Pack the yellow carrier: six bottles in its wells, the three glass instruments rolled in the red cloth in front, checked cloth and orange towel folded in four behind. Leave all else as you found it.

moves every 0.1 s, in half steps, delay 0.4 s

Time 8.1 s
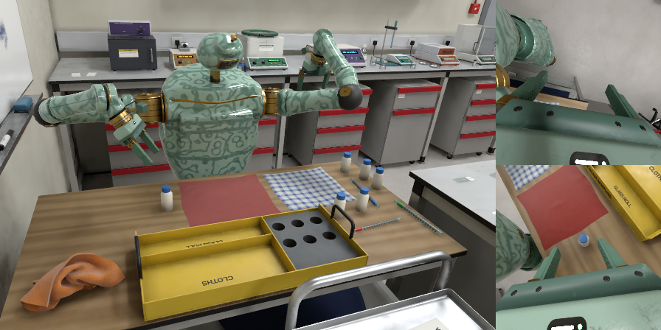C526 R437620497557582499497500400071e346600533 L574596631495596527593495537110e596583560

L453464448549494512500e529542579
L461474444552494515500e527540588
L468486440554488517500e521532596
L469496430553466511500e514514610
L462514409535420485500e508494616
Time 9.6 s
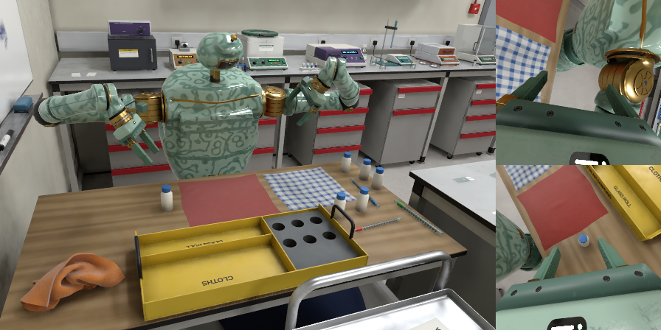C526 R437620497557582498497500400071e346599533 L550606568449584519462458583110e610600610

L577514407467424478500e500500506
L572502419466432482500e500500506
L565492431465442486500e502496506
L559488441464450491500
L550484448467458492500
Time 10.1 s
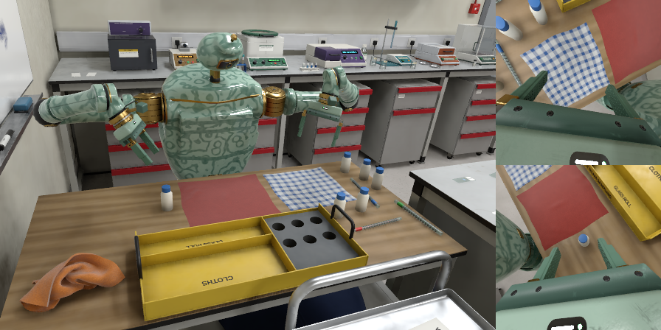C526 R437620497557582499497500400071e346600533 L569619538482594470405491529110e610600612

L543482458469466494500
L533480467472472495500
L526482474477478498500
L518484481483484498500
L513490486487490499500
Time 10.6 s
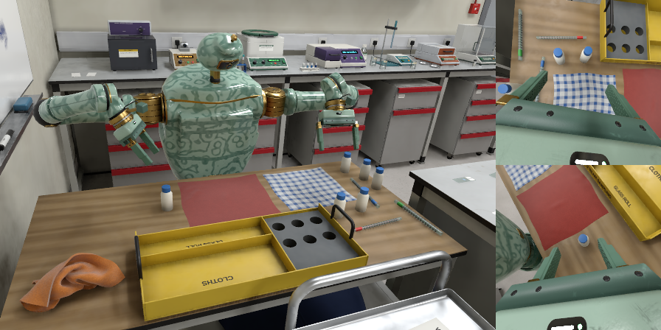C526 R437620497557582499497500400071e346600533 L584618522511582443401502484110e610600613

L506494492
hold
hold
hold
hold
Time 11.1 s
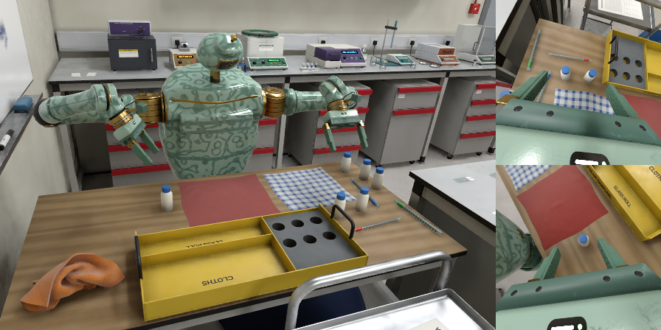C526 R437620497557582499497500400071e346600533 L590615516522571433405500469110e610601613

L499498502
hold
L499498502
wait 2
L499500498500498500491
L495512487502498499500
L488528470506500500484
L482542455509500504500e505508441
L480548445512500505485
L477550444511500503500
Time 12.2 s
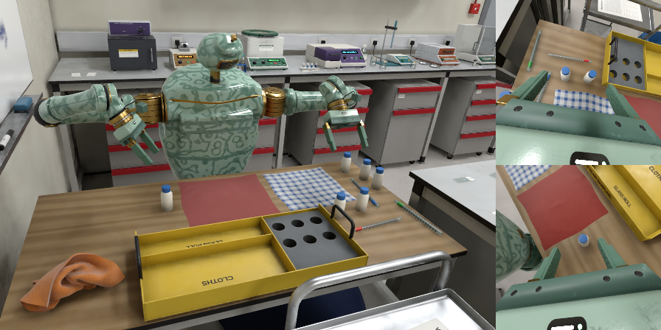C526 R437620497557582499497500400071e346600533 L590614516522571433405500469101e610601613

L477554444511500503489
L479546452509500504500
L484536461509500502496
L489526472507500502500
L491518482
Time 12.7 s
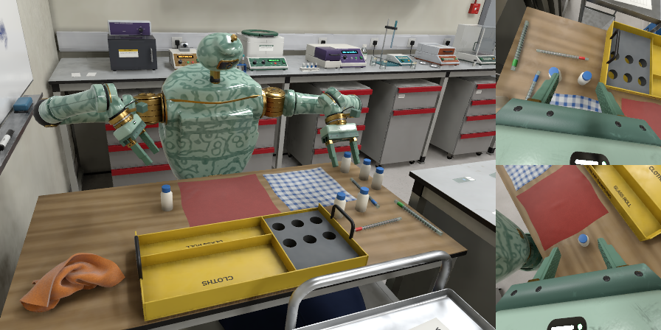C526 R437620497557582498497500400071e346600533 L585625504520577440405500468070e611604597

L496508491
L499502498500500500500
hold
hold
L500508500500500500497
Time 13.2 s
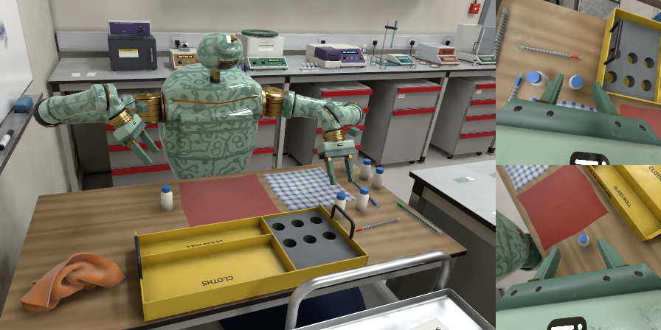C526 R437620497557582499497500400071e346600533 L581634494518582445405500468055e609607585

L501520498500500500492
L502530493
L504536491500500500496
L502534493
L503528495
